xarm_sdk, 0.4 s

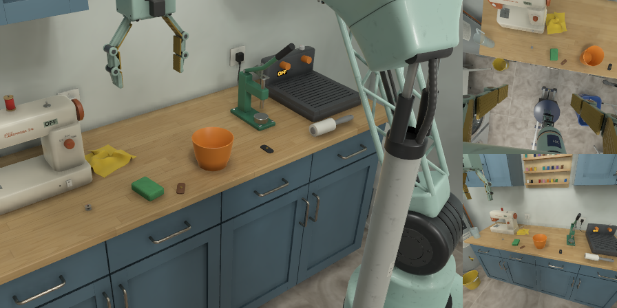R 723 224 520, -1 3 -100, 4 -100 -3, 163. Camera -395 814 1093, 67 -51 -54, -60 -80 2
arm.set_servo_cartesian([723.5, 223.6, 520.1, -178.4, 0.7, 2.0])
arm.set_gripper_position(789)

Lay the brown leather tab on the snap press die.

arm.set_servo_cartesian([742.3, 195.5, 461.6, -166.6, 1.1, 11.6])
arm.set_gripper_position(457)
